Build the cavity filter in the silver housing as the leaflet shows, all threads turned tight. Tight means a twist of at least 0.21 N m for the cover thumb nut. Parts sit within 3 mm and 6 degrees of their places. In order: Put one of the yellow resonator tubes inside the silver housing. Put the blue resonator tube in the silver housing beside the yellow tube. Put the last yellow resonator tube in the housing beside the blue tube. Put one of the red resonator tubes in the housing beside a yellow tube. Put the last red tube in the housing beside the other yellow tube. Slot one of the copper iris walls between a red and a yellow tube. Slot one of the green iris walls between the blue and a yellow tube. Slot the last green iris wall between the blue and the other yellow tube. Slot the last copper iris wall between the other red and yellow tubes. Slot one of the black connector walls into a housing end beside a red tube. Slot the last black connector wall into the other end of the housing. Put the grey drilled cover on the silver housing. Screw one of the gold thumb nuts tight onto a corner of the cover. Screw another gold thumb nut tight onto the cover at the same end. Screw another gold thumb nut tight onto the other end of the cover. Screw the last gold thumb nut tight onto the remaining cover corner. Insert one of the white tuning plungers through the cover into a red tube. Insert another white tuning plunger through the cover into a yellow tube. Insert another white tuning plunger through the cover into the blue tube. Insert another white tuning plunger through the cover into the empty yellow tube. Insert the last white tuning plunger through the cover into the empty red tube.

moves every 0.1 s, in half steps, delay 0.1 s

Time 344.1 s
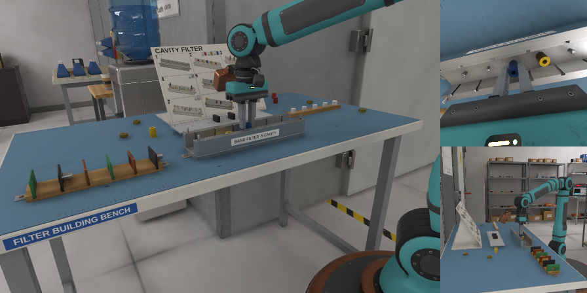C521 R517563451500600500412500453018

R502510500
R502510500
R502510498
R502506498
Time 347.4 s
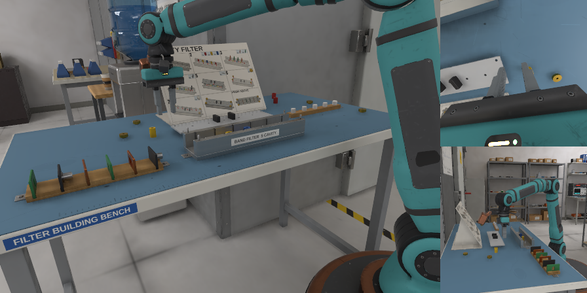C521 R456554464500600499412500453031

R447532533
R470530517
R491522506
hold
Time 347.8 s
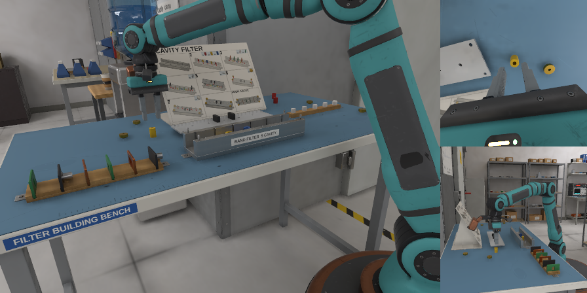C521 R444560471500600499412500453031

hold
hold
R502510498
R502522498
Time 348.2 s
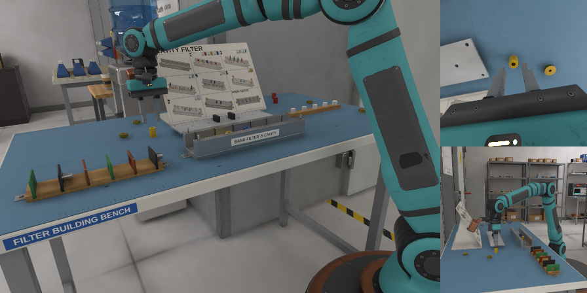C521 R444561471500600500412500453031

R502534498
R502536498
R504530497
R502520500
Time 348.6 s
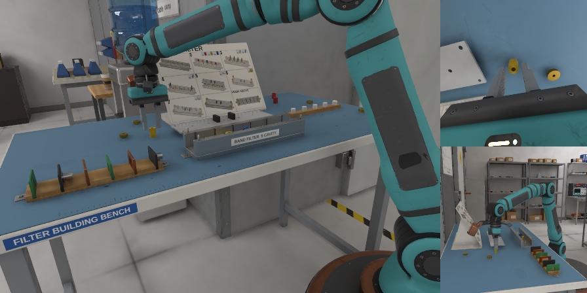C521 R444568471500600500412500453031

R502508500
hold
hold
R502496498502500500469
hold
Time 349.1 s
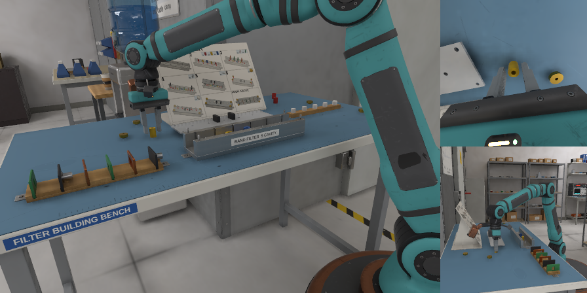C521 R444570471500600500412500453031

hold
hold
hold
hold
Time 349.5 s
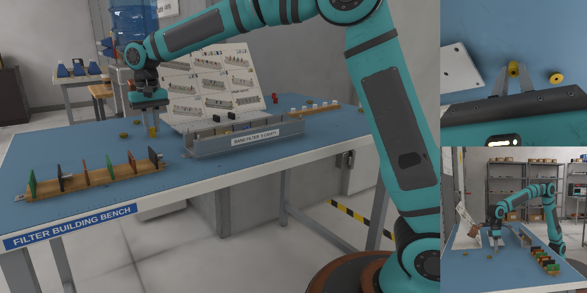C521 R444570471500600500412500453018

R504488499
R504474497
R511450492
R524424484
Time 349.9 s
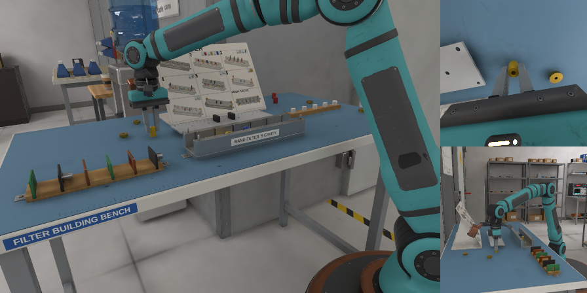C521 R444568471500600500412500453018

R546412470
R570418454
R588440441
R599462435
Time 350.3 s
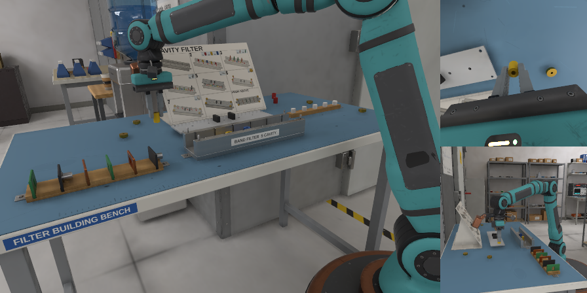C521 R451555467500600500412500453018

R605478435
R610486438
R613490445
R619490457
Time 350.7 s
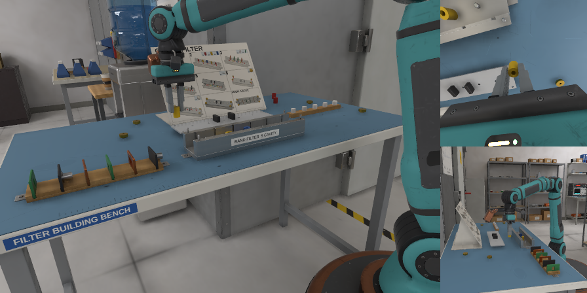C521 R469550455500600501412500453018

R623490470
R625490484
R625492498
R626492512
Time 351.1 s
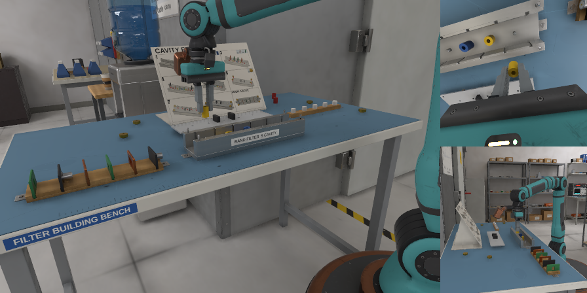C521 R491549449499600500412500453018

R623496523
R622500529
R616514530
R606528528
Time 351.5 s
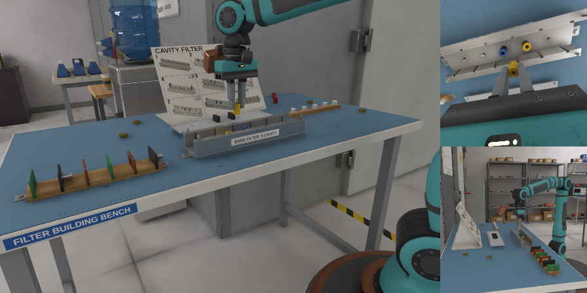C521 R513549453499600500412499453018

R584544521
R557554515
R532552507
R515540504
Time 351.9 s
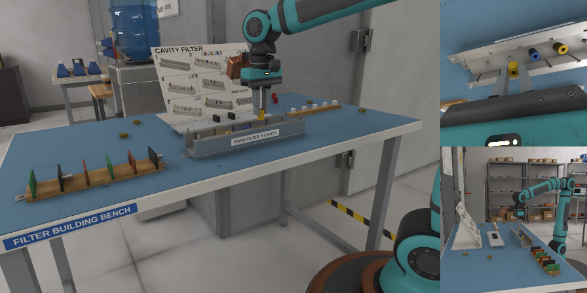C521 R529556457500600500412500453018

R506524499
R502510500
hold
hold
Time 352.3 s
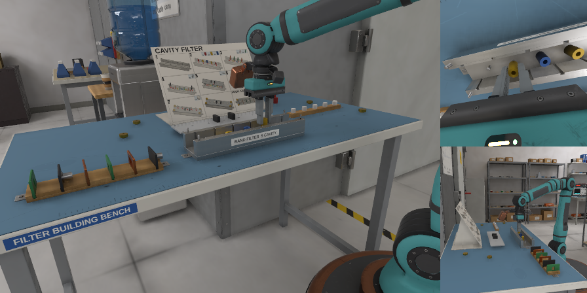C521 R530562458500600500412500453018

hold
R502500498
R500504498
R500508498
R500510498
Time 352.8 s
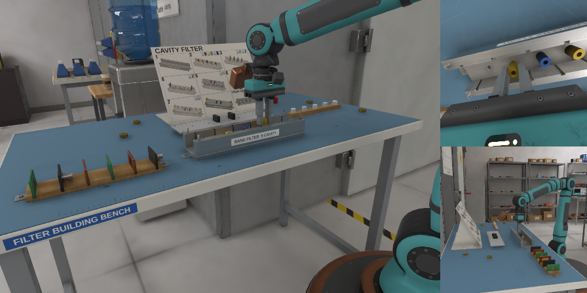C521 R530562458500600500412500453018

R502510498
R502510498
R502510500
R502508500
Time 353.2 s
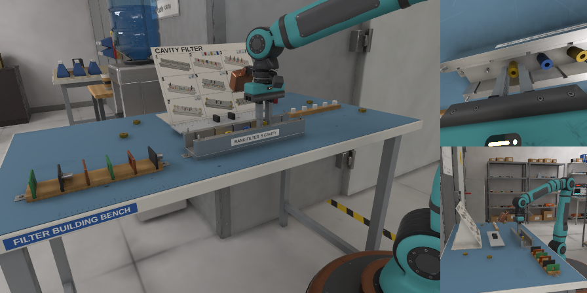C521 R530565458500600500412500453018

R502508500
R502508498
R502508498
hold
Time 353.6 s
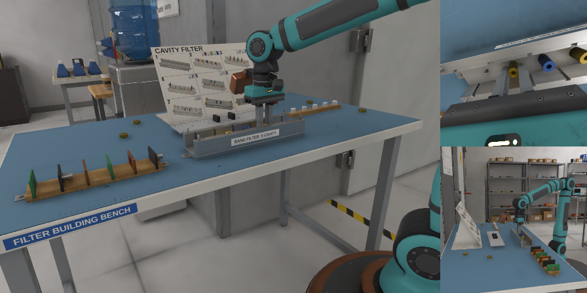C521 R530567458500600500412500453018

hold
R500500498500500500513
hold
hold
hold
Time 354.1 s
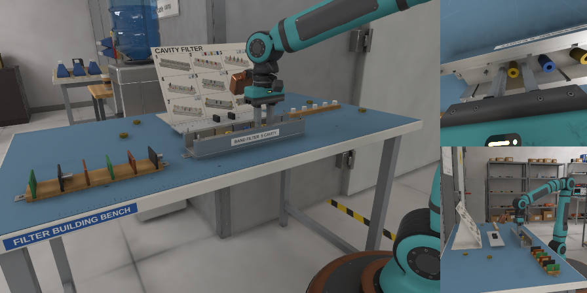C521 R530567458500600500412500453031

R502496500
R502480500
R502458500
R504424499
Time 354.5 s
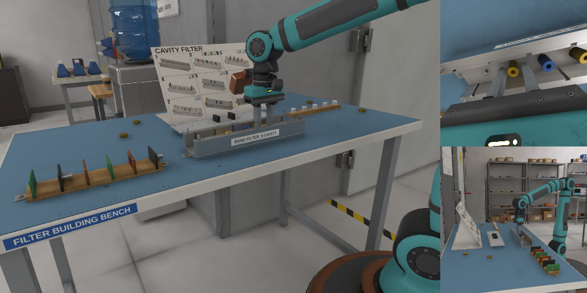C521 R530566458500600500412500453031

R507400507
R526402534
R547426565
R566462593
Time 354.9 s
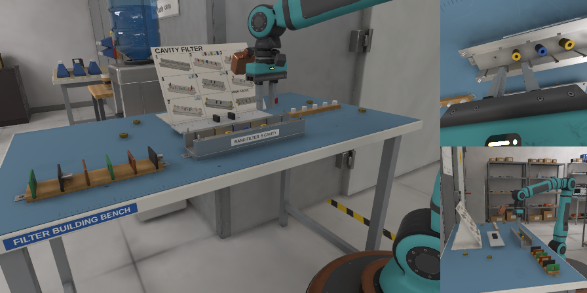C521 R533550461500600500412500453031

R573490604
R576506609
R577512611
R579512611
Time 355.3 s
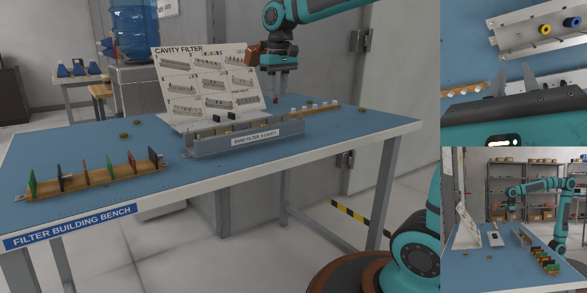C521 R545547480499600500412499453031

R579512611
R579512611
R577512611
R575514614
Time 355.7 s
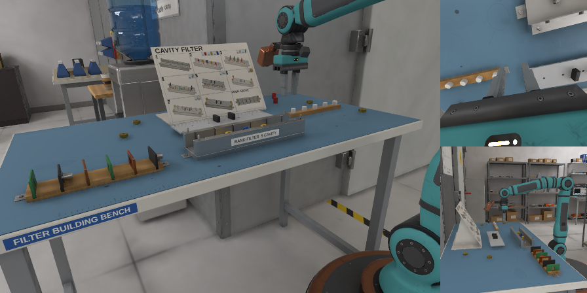C521 R559550500499600500412499453031

R571512616
R567514617
R562512620
R554514623
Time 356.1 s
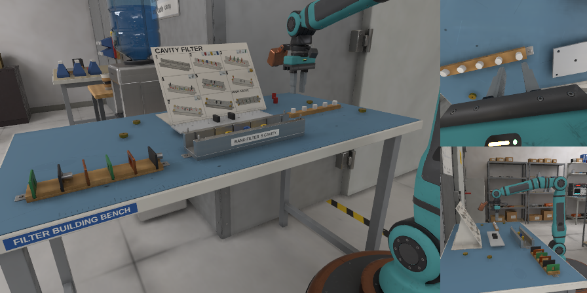C521 R571552521499600500412499453031

R545514627
R531514629
R513512630
R481510625
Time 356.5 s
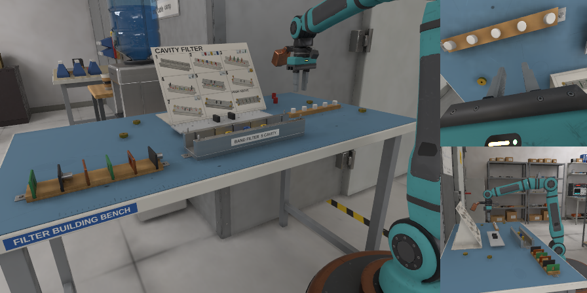C521 R579554544499600500412499453031

R456508618
R434508608
R426510597
R432514580
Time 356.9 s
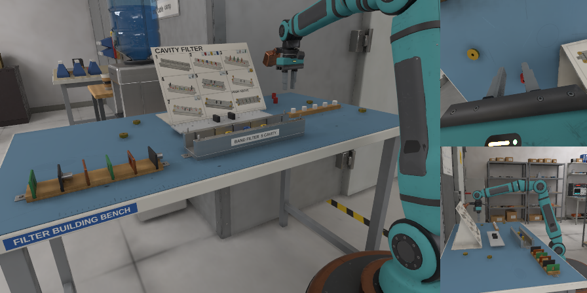C521 R571556566500600500412500453031

R445520561
R468524538
R484524517
R494516503500500500500
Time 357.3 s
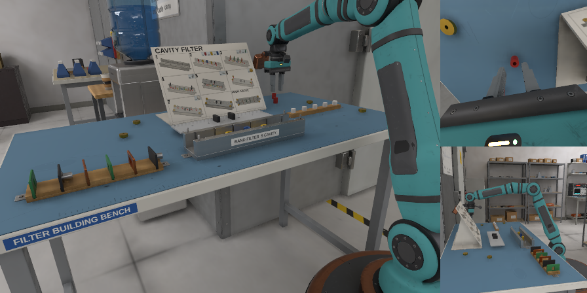C521 R561561576500600500412500453031

hold
hold
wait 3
R504510497
R504522497
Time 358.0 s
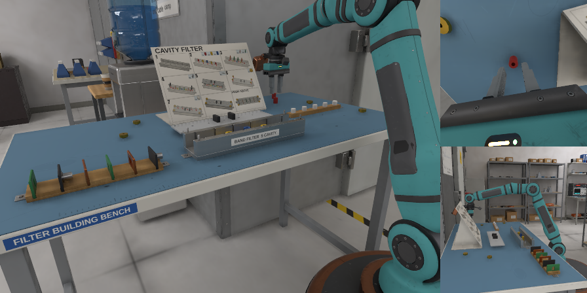C521 R561562577500600500412500453031

R502534498
R500536500
R502530498
R502520498
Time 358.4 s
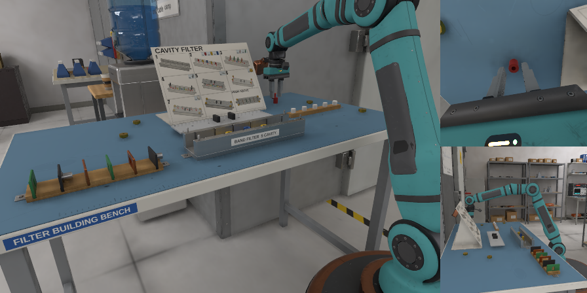C521 R561568577500600500412500453031

R502508498
hold
hold
R502498500500500500469
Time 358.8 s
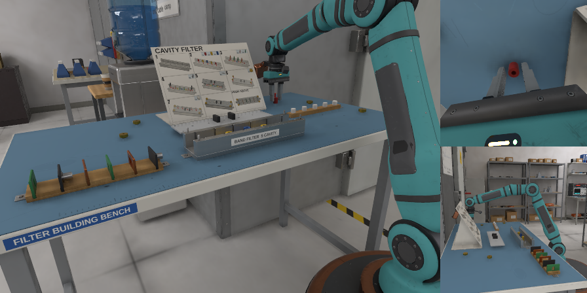C521 R561571576500600500412500453031

hold
hold
hold
R502494498
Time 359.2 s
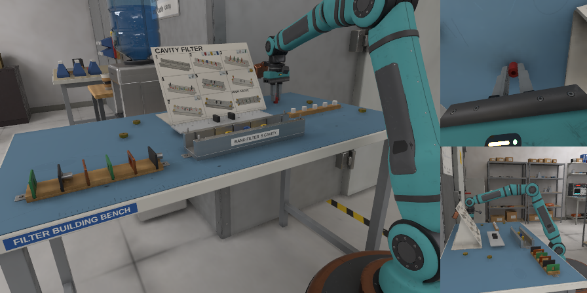C521 R561571577500600500412500453017

R501480496
R504462487
R516444463
R528436435
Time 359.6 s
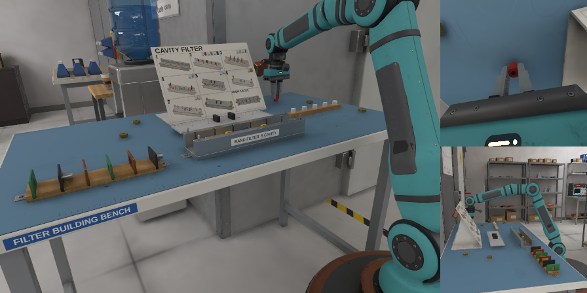C521 R561567575500600500412500453017

R540442407
R547454389
R550470383
R552478380
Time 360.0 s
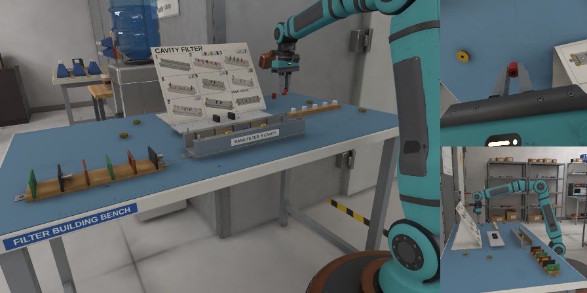C521 R568558559500600500412500453017

R549482379
R545480377
R532480373
R520480373
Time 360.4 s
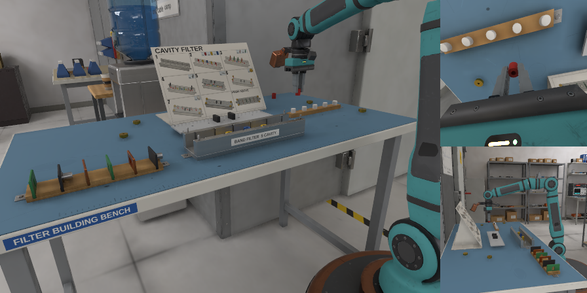C521 R577555537500600500412500453017

R506482371
R494480371
R475480372
R462480376
